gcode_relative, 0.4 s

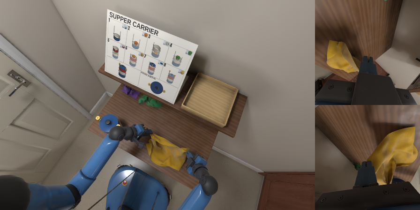R 460 -178 160, 48 42 -77, -87 19 -45, 2. L 461 72 162, 48 -48 -73, 69 -31 66, 2. Base. Camera 293 -52 1037, 36 17 -92, 47 -88 2

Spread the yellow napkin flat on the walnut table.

T1 G91 G1 X34.9 Y-2.2 Z-35.3 A-6.3 B0.8 C-0.7 S4.6
T2 G91 G1 X35.5 Y-3.6 Z-35.7 A4.5 B2.2 C3.0 S0.1
